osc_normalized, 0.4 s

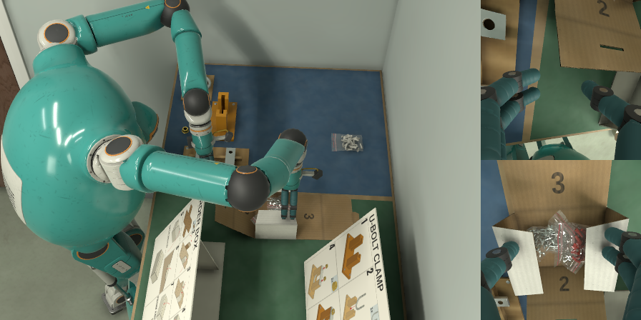R 428 -336 89, 1 0 -100, -51 -86 0, 93, tips 0 -56 146, 12 55 147, -12 54 147. L 275 -162 85, -6 -35 -94, -38 -86 34, 45, tips 0 31 146, 12 -30 147, -12 -31 147. Base. Camera -184 -1197 1557, 30 55 -78, 88 -48 0

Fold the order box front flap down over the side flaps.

[0.000, 0.000, 0.000, 0.000, 0.000, 0.000, -0.47, 0.000, 0.000, 0.000, 0.000, 0.000, 0.000, 0.000, 0.000, 0.000, 0.097, -0.054, -0.050, -0.031, -0.059, 0.006, 0.28, 0.000, 0.000, 0.000, 0.000, 0.000, 0.000, 0.000, 0.000, 0.000, 0.000, 0.000, 0.000]
